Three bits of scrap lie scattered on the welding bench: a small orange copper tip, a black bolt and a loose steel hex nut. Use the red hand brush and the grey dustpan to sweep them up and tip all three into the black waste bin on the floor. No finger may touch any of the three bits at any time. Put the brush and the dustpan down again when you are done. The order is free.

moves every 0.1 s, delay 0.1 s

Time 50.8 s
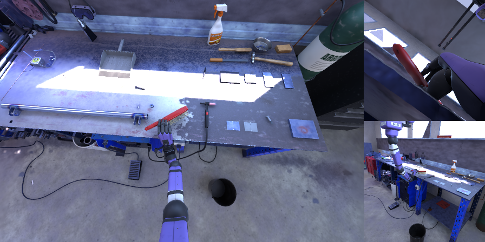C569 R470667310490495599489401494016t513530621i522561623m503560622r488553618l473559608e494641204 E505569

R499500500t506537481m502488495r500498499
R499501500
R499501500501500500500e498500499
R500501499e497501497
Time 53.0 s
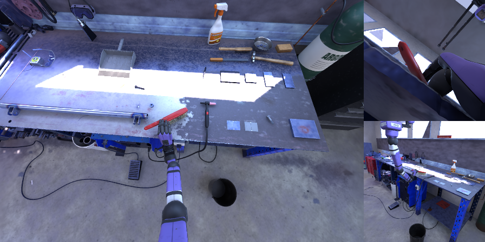C569 R470668310491494599489401493017t515530621i518563623m504561622r488552618l473559608e493641204 E505569

Rt500498500i500502500m500502500r500503500l500503500
Rt500497500i499503500m500503500r500504500l500504500
Rt500494500i500506500m500506500r500508500l501506500
Rt500492500i501512500m500510500r500512501l499514500
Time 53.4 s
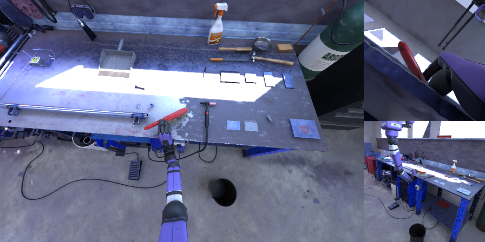C569 R470668310491494599489401493023t515527621i518566623m504564623r488555618l473562608e493641204 E505569

Rt500494500i502507500m500509500r500516501l500512500
Rt500497500i502503500r500512501
Rr500508501l500504500
Rt501500501
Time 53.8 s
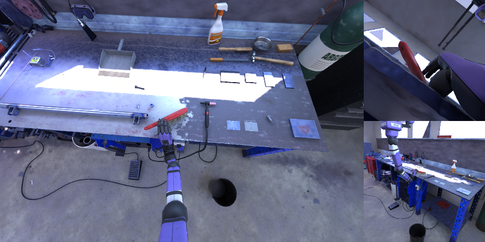C569 R470668310491494599489401493039t514520621i520574623m504574623r488572619l473574608e493641204 E505569

Ri501500500
hold
Rt500501500
hold
R500501498499500500500
R500501494497500499500
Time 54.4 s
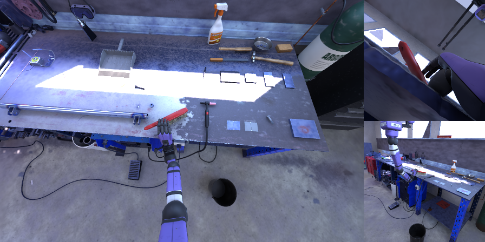C569 R470668310491494599489401493038t515521622i521574623m504574623r488574620l473576607e493641204 E505569

R501500488495500500500
R503499484493500500500
R503498482493501500500
R504499483493501499500
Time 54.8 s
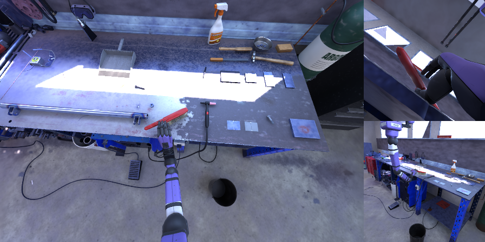C569 R470668305490502600488401501038t515521622i521574623m504574623r488574620l473576607e494643192 E505569

R501497483492500500500
R502493485490500499500
R501490487488500499500
R501487490486500499500
